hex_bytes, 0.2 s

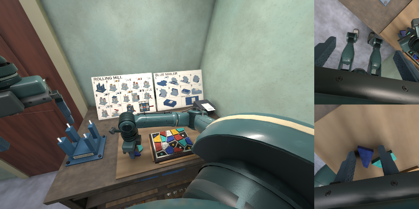R -118 498 297, 0 100 0, 1 0 100, 43. L -286 198 174, 0 100 0, 75 0 66, 110. Base. Head -41 35. Camera 534, 0 57 82, 100 0 0

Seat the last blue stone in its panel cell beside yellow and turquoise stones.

800800800800800800F42800800800800800800000800800800800800
